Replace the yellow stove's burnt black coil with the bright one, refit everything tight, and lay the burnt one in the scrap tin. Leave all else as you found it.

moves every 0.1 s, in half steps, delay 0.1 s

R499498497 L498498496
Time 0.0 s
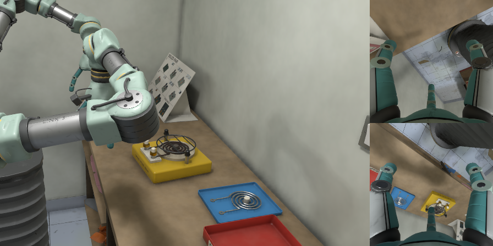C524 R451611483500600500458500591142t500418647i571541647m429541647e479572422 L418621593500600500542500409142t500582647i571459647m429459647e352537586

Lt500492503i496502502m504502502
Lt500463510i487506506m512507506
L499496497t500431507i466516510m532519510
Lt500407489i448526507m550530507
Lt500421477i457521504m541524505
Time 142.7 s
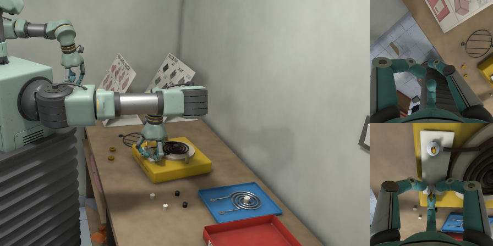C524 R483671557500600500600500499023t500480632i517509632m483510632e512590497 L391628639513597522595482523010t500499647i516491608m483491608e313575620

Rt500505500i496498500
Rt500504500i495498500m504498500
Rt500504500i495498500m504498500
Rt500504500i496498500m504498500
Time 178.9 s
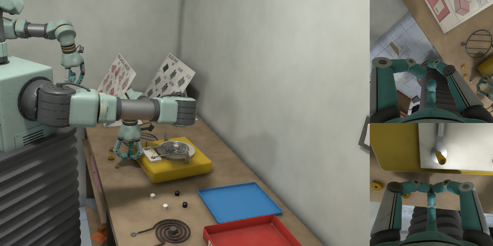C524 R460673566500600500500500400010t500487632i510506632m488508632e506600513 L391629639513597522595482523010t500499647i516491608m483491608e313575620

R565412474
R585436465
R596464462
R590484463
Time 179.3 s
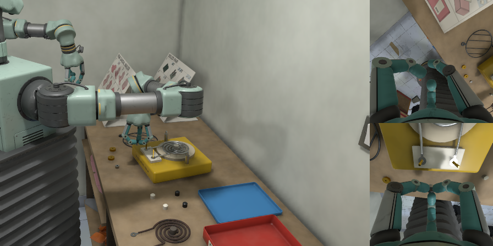C524 R472658561500600500499500400010t500487632i510506632m488508632e511591500 L391629639513597522595482523010t500499647i516491608m483491608e313575620

R565510474i493496495
R534526486
R510526495
R501512498t500505497i494497496m506495496
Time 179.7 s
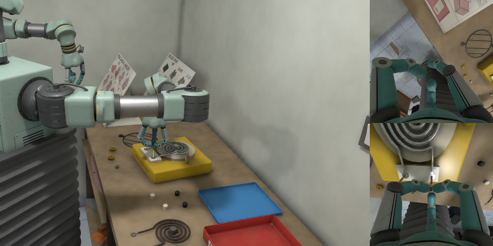C524 R483660557500600500500500400010t500487632i510506632m488508632e512592493 L391628639513597522595482523010t500499647i516491608m483491608e313575620

Rt500504497i496497497m504496496
hold
hold
Rt500504498
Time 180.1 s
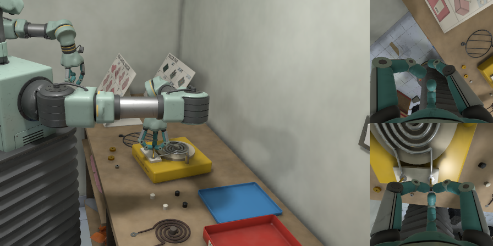C524 R484661557500600500500500400010t500487632i510506632m488508631e512592493 L391629639513597522595482523010t500499647i516491608m483491608e313575620

R498502499
R498508499
R498512499
R499510497e500500507
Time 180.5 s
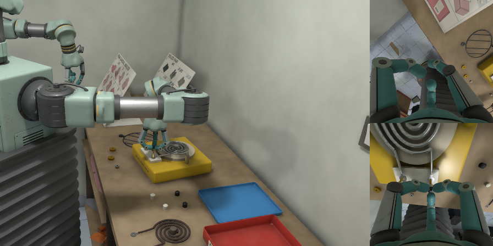C524 R484663557500600500500500400010t500487632i510506632m487506631e512593494 L391629639513597522595482523010t500499647i516491608m483491608e313575620

R499508497
R498508499
R498510499
R498510499
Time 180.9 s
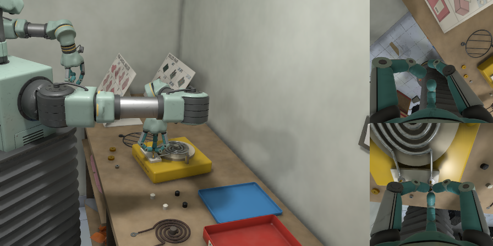C524 R484665557500600500499500400010t500487632i510506632m487506631e512593494 L391628639513597522595482523010t500499647i516491608m483491608e313575620

R499510497
R498510499
R498510499
R498510499
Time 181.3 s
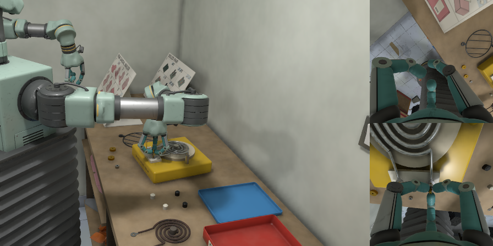C524 R484667557500600500500500400010t500487632i510506632m487506631e512595494 L391629639513597522595482523010t500499647i516491608m483491608e313575620

R499510497
R499510497
R498510499
R498510499
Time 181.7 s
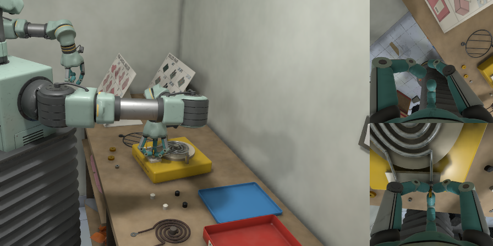C524 R484669557500600500500500400010t500487632i510506632m487506631e512596494 L391629639513597522595482523010t500499647i516491608m483491608e313575620

R498512499t500505496m506497497
R498498499t500506496i494497497m507496496
R499496497i493497497m508496496
hold
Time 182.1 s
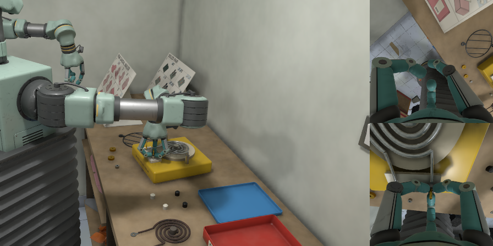C524 R484670557500600500499500400010t500488631i511506631m487507631e512596494 L391628639513597522595481523010t500499647i516491608m483491608e313575620

hold
hold
hold
Rt500504497i494498497m507496495
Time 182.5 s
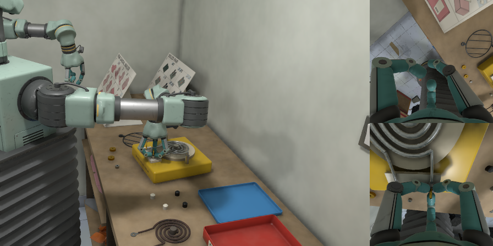C524 R484669557500600500500500400010t500488632i511506632m487507632e512596494 L391629639513597522595482523010t500499647i516491608m483491608e313575620

R499502497t500503498i495498498m506497496
R499506497t500504498m507497496
R499510497t500505497i494498497m508496495
R499514497i493497496m509496494
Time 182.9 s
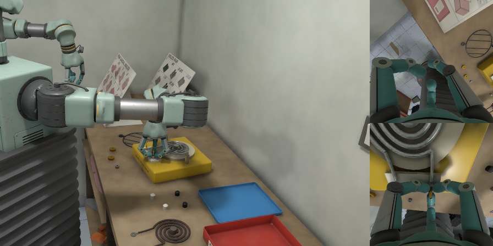C524 R484670557500600500500500400010t500488632i511506632m487507632e512596494 L391628639513597522595481523010t500499647i516491608m483491608e313575620

R499498497
hold
hold
hold
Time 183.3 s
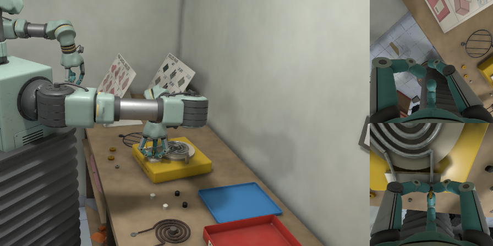C524 R484670557500600500500500400010t500488632i511506632m487507631e512596494 L391629639513597522595482523010t500499647i516491608m483491608e313575620

hold
hold
R499484497
R499472497
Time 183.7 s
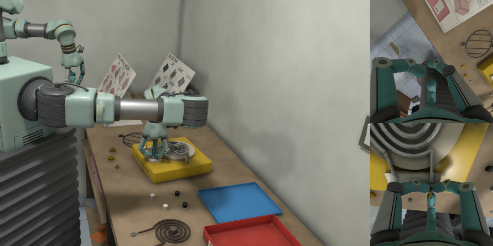C524 R484669557500600500500500400010t500487632i511506632m488507631e512596494 L391629639513597522595482523010t500499647i516491608m483491608e313575620

R499460497t500505497i494498497m508496495
R498462496t500504498i496499498m507497496
R498472499t500504497i495498497m507496495
Ri496499497m506497495
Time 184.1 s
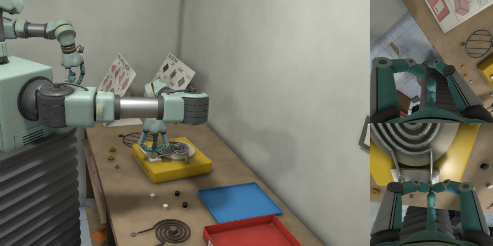C524 R484663557500600500499500400010t500487632i510506633m488507631e512593494 L391628639513597522595482523010t500499647i516491608m483491608e313575620

Rm506497496
hold
hold
R499500497
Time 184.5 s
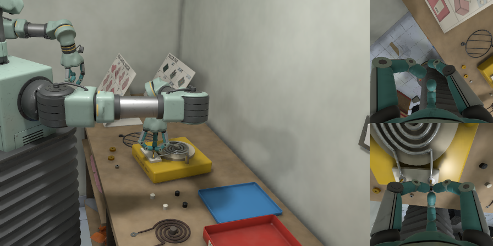C524 R484663557500600500499500400010t500487632i510507633m488507631e512592494 L391628639513597522595482523010t500499647i516491608m483491608e313575620

R499504497
R498508499
R498512499
R498512499
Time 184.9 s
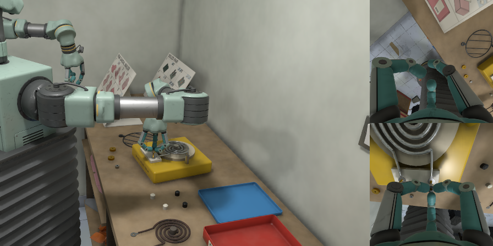C524 R484664557500600500500500400010t500487632i511507633m488507631e512593494 L391628639513597522595482523010t500499647i516491608m483491608e313575620

R499510497
R499510497
R499510497
R499510497
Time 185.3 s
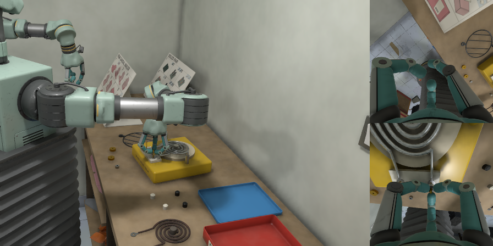C524 R484667557500600500500500400010t500487632i511507632m488507631e512595494 L391629639513597522595482523010t500499647i516491608m483491608e313575620

R499510497
R499510497
R499510497
R499510497
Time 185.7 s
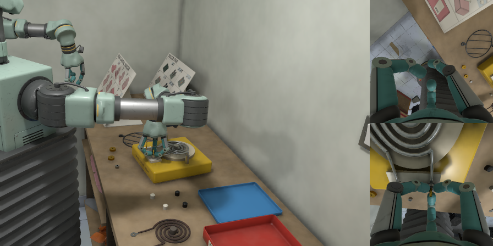C524 R484669557500600500500500400010t500487632i511507632m488507631e512596494 L391629639513597522595482523010t500499647i516491608m483491608e313575620

R499510497i496497497
R499512497
R499514497i494495497m507496496
R499496497t500505498i493495497m507495495
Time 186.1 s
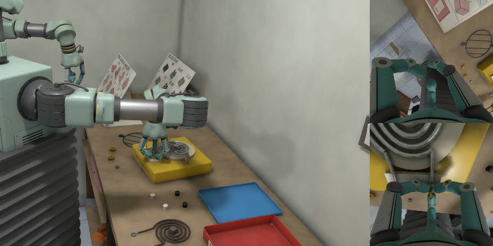C524 R484670557500600500499500400010t500487631i511508632m488508631e512596494 L391628639513597522595481523010t500499647i516491608m483491608e313575620

Ri493494496
hold
hold
hold
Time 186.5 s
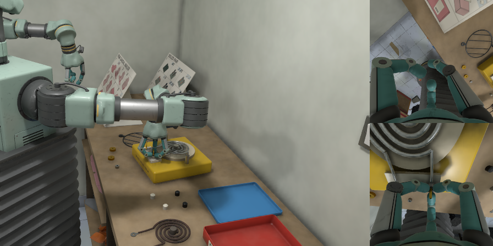C524 R484669557500600500500500400010t500487632i510506633m488507631e512596494 L391629639513597522595482523010t500499647i516491608m483491608e313575620

hold
R498502499t500506496m508496494
R498506499
R498510499
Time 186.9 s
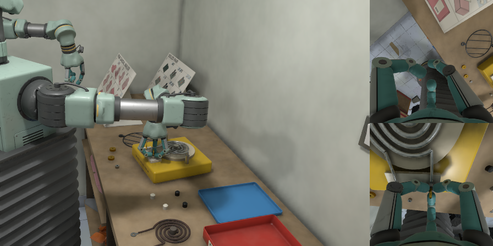C524 R484670557500600500499500400010t500487632i510506632m488507631e512596494 L391628639513597522595482523010t500499647i516491608m483491608e313575620

R499512497
R499516497
R499498497
R499496497
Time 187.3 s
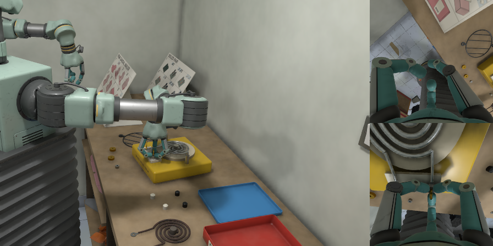C524 R484670557500600500499500400010t500487631i510507632m488508631e512596494 L391628639513597522595481523010t500499647i516491608m483491608e313575620

hold
hold
hold
hold
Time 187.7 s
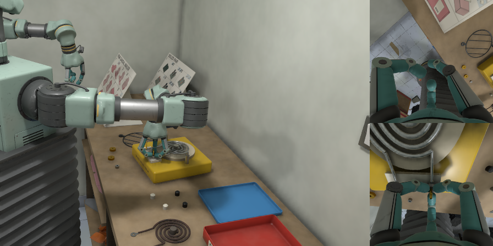C524 R484670557500600500500500400010t500487632i510506632m488508631e512596494 L391629639513597522595482523010t500499647i516491608m483491608e313575620

R499488497
R499476497
R498466499t500505498i495496497m506495495
R498466499t500504498i496497498m505496496
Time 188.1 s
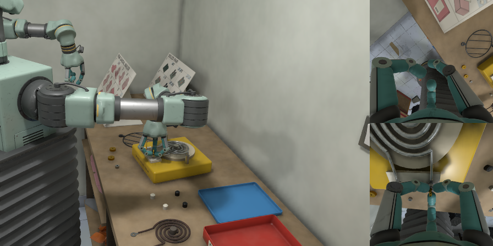C524 R484667557500600500499500400010t500487632i510506633m488507631e512595494 L391629639513597522595482523010t500499647i516491608m483491608e313575620

R498476499
Ri496497497
hold
hold
